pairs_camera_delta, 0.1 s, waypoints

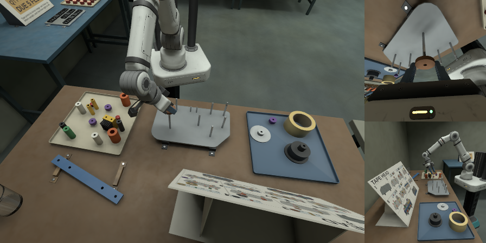R -54 -57 727, 37 24 90, -68 -59 44, 49. Base. Camera 721, 2 -61 -79

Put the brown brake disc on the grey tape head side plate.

position x=-1 y=+7 z=+6 rotation rx=+0.1 ry=+0.8 rz=+0.5 grip=-10 | base forward=-1 left=+0 turn_left=+0.0
